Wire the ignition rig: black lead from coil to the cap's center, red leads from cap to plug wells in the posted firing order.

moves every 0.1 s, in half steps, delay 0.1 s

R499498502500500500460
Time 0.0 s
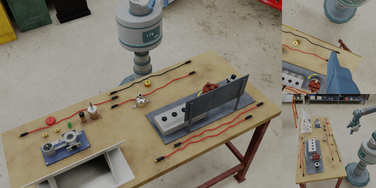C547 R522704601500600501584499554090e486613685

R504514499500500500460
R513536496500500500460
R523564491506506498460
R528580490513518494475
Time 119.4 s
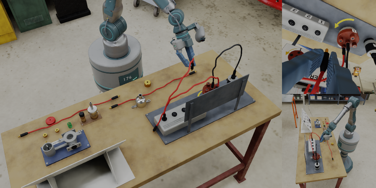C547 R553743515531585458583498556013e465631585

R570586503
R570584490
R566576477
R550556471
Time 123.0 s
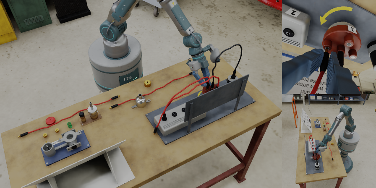C547 R573771509532584457583497556013e495646569

R496512501
hold
hold
hold
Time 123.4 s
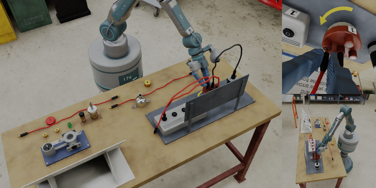C547 R573772509533584456583497556013e496646569

hold
R498488501
R496480501
R496476501500500500500
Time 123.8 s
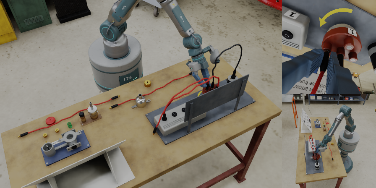C547 R573773509532584457583497556013e496647569

R498484501502500501500
R498498501
R498508501
R498512501
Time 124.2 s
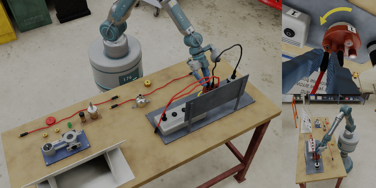C547 R573771509532585458583497556013e495646569

R498512501
R496508501
hold
hold
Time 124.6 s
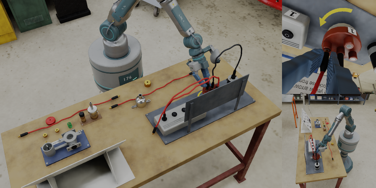C547 R573772509532585458583497556013e496647568

hold
R496514501
R496526501
R498532501
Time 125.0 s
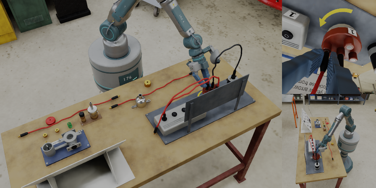C547 R573774509532585458583497556013e497647568

R498534499
R499528498
hold
R498518499
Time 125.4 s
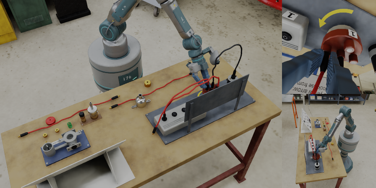C547 R573775509532584456583497556013e498648568

R498508501
R498506501
hold
hold
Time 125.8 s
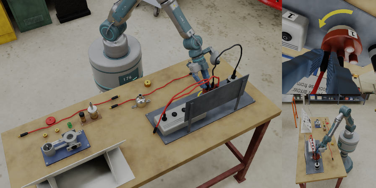C547 R573775509532585457583497556013e498648568

hold
R498500501
R498494501
hold
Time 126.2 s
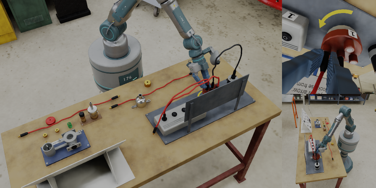C547 R573775509532585458583497556013e498648568

hold
hold
R499494502500500500513
hold
hold
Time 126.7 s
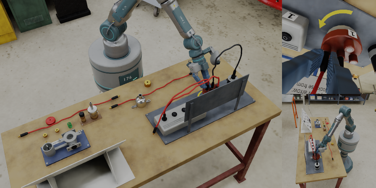C547 R573775509531585458583497556013e497648568

R497498503
R498500501
hold
hold
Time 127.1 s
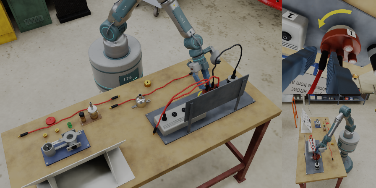C547 R573774509531585458583497556026e497647568

hold
R484480515499500498519
R467464530500500500500
R436458531499498504500
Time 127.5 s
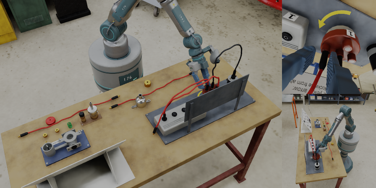C547 R572772511532585458583497556037e496647569

R412468519499496511500
R396482501499490517500
R390494488498484523500
R388502480499480527500
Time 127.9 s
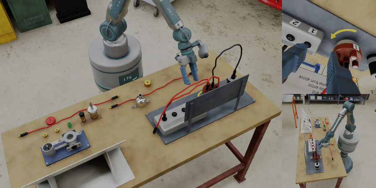C547 R554766514527587458580504560045e484639574

R388506478502478529500
R390508478504478528500
R391508475506480527500
R391510475507480525500
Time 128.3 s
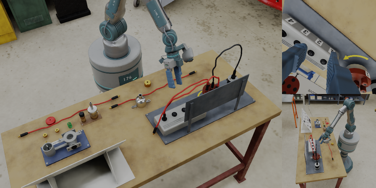C547 R531768510516592463567517572045e475635573

R391510475510482522500
R392510473512482519500
R394508472511482516500
R396510470512484511500
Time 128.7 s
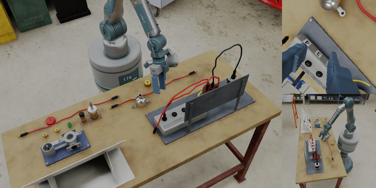C547 R509770504508596472553520582045e467634571

R395508468511484509500
R398508463510484505500
R401508460509484504500
R405510452506484500500
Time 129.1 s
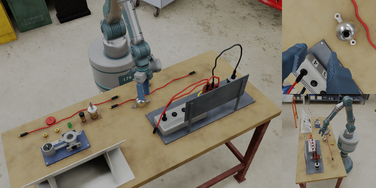C547 R488772497507598481543515589045e460634566

R413510444503484497500
R444506427498476494500
R480502414494468493500
R519502407488460493500
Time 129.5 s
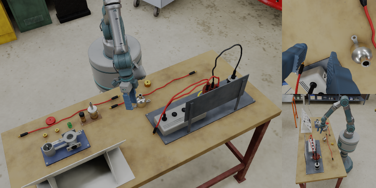C547 R473774484513598484529511595045e454637556

R545506410486458494500
R558522419488464495500
R558538433493474498500
R550542458496486499500
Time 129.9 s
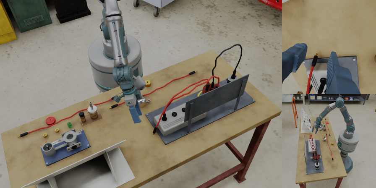C547 R482778465522596482504517598045e455644543

R539534483498494499500
R523516500
hold
hold
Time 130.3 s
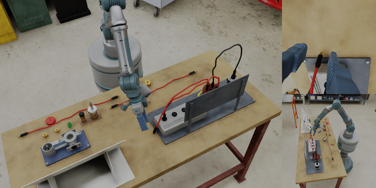C547 R488784461523596482500518598045e459650535

hold
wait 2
R503498503
hold
R503498503
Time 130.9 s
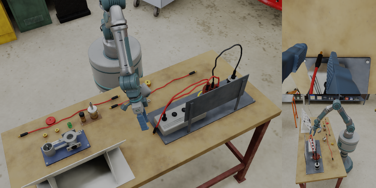C547 R489784461523596482500519598045e459650535

hold
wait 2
R510506497500498500481
R518516491501496498500
R523520487501494498500
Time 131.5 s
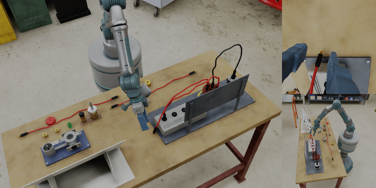C547 R489785461523596482499519598045e460651535

R525520487501494498500
R527522492
R529526498
R525522501
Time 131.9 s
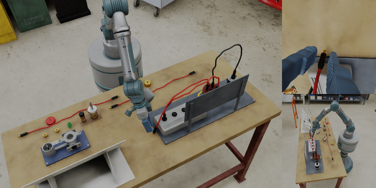C547 R494790458525595485496517598026e462656529

R517514501
R509504502
hold
hold
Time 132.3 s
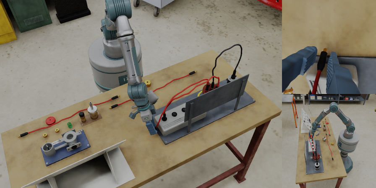C547 R498794458525595484496517598026e465658527

hold
hold
hold
R499498502500500500474
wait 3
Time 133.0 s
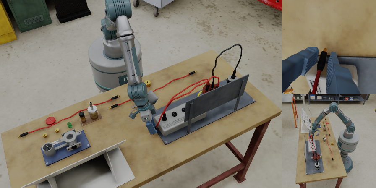C547 R498794458525595484496517598014e465658527

hold
hold
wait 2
R501474504
R500448508
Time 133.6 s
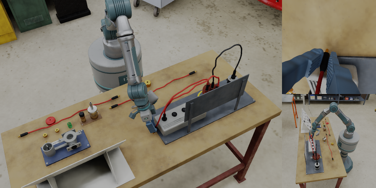C547 R498794458525595484496517598013e465658527

R503432530
R503434555
R506446577
R508458587501500498500
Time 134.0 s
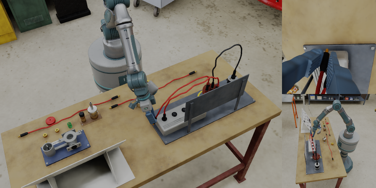C547 R499781465525595484496518598013e463650537

R511468595505498494500
R515472596509496489500
R528476590513494482500
R546480574516492477500
